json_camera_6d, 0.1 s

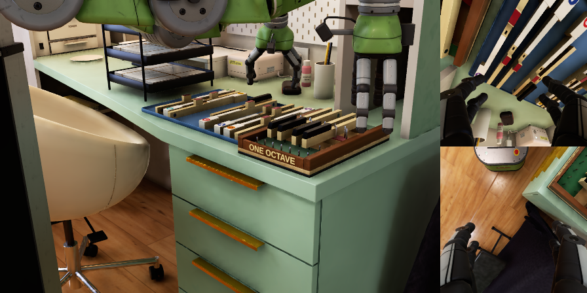R 238 -57 795, 3 94 35, 19 -35 92, 126, tips 18 -74 147, 18 74 147, -18 74 147, -18 -74 147. L 138 -176 1305, 2 81 58, -97 -12 20, 97, tips 18 56 146, 18 -56 146, -18 -55 146, -18 55 146. Base. Camera 407, -3 -94 -35
{"right": {"position": [0.238, -0.057, 0.795], "rotation": [-0.981, -0.042, 0.188, 0.191, -0.347, 0.918], "gripper": 0.126, "thumb": [0.018, -0.074, 0.147], "index": [0.018, 0.074, 0.147], "middle": [-0.018, 0.074, 0.147], "ring": [-0.018, -0.074, 0.147]}, "left": {"position": [0.138, -0.176, 1.305], "rotation": [-0.231, 0.571, -0.788, -0.973, -0.117, 0.200], "gripper": 0.097, "thumb": [0.018, 0.056, 0.146], "index": [0.018, -0.056, 0.146], "middle": [-0.018, -0.055, 0.146], "ring": [-0.018, 0.055, 0.146]}, "base": [0.000, 0.000, 0.000]}

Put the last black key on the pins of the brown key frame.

{"right": {"position": [0.238, -0.057, 0.795], "rotation": [-0.981, -0.042, 0.188, 0.191, -0.348, 0.918], "gripper": 0.126, "thumb": [0.018, -0.074, 0.147], "index": [0.018, 0.074, 0.147], "middle": [-0.018, 0.074, 0.147], "ring": [-0.018, -0.074, 0.147]}, "left": {"position": [0.128, -0.188, 1.339], "rotation": [0.038, 0.647, -0.761, -0.996, -0.039, -0.083], "gripper": 0.097, "thumb": [0.018, 0.056, 0.146], "index": [0.018, -0.056, 0.146], "middle": [-0.018, -0.056, 0.146], "ring": [-0.018, 0.056, 0.146]}, "base": [0.000, 0.000, 0.000]}
